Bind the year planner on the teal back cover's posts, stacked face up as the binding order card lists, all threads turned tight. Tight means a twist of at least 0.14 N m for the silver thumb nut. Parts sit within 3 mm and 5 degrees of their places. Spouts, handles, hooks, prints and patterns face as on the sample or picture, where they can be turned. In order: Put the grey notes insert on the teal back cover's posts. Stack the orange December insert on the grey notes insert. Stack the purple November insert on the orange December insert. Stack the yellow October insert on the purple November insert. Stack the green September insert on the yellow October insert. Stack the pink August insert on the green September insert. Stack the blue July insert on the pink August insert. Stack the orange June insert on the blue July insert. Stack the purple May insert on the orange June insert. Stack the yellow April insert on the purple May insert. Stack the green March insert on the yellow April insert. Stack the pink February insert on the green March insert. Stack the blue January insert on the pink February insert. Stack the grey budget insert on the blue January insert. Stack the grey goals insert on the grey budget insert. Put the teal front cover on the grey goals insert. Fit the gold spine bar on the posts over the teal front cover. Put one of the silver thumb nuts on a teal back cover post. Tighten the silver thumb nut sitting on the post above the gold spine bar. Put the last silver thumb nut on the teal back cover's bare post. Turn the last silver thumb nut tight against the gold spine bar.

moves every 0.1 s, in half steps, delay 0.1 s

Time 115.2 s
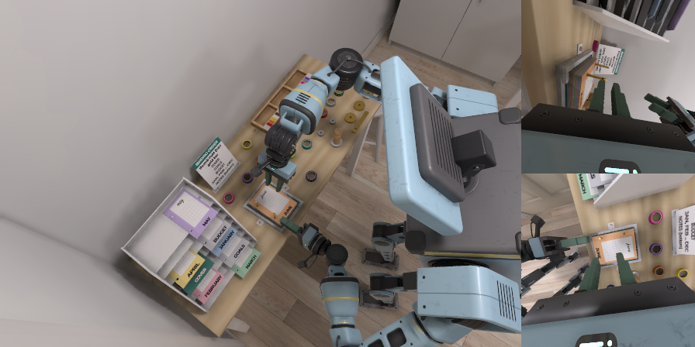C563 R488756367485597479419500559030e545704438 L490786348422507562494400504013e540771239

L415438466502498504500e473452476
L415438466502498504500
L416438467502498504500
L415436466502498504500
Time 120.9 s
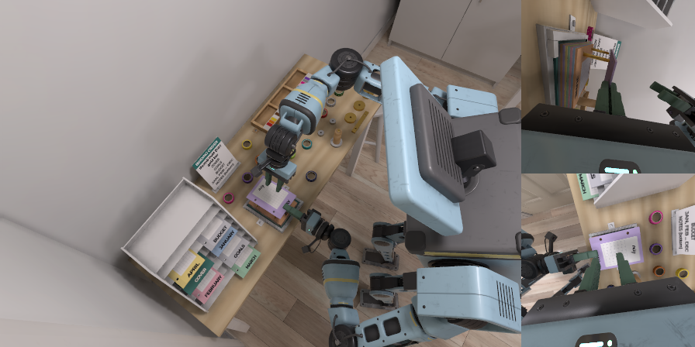C563 R488756367485597479419500559030e545704438 L495787361419500559500400500002e539777253

L502502494500504500500
L503506490500506500500
L503514492
L501520498500502500500
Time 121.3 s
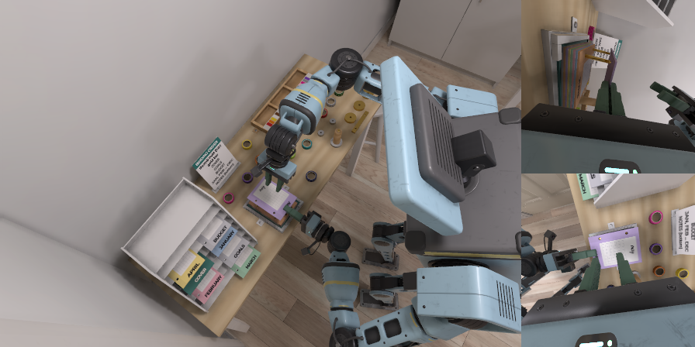C563 R488756367485597479419500559030e545704438 L495788360421500561500400500002e540776251

L499528502497500495500
L502536501493500489500
L500530500493502489500
L500528500493502489504
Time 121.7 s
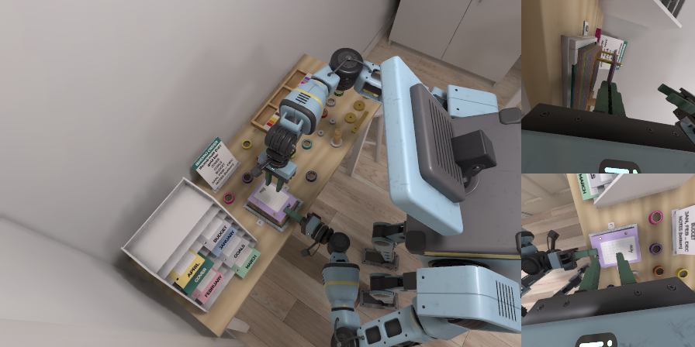C563 R488756367485597479419500559030e545704438 L495793360421503561498400502003e541777251

L502520501495500491504
L500506503498500496504
hold
L500498500500502500500
